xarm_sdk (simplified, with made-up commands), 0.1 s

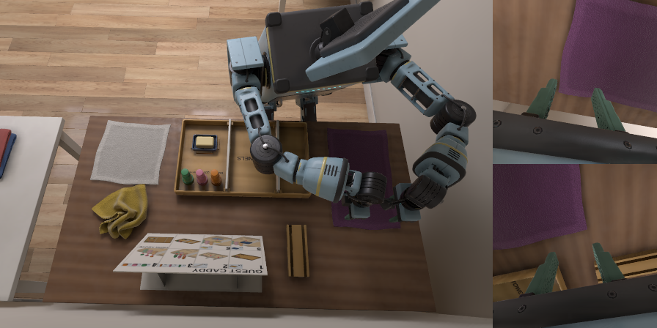R 572 17 149, 0 -1 -100, 98 -20 0, 52. L 605 159 153, -1 0 -100, -98 19 1, 52. Base. Camera 779 -375 1157, -39 8 -92, 17 99 1
right.set_servo_cartesian([572.1, 16.7, 149.2, 179.8, 0.3, 78.4])
right.set_gripper_position(405)
left.set_servo_cartesian([605.3, 159.5, 152.7, 179.6, -0.1, -101.2])
left.set_gripper_position(404)
base.move(0.0, 0.0, 0.0)

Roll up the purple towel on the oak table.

right.set_servo_cartesian([572.0, 16.0, 149.3, 179.8, 0.2, 78.4])
left.set_servo_cartesian([604.9, 158.5, 153.2, 179.6, -0.1, -101.2])
base.move(4.3, 14.4, 0.3)
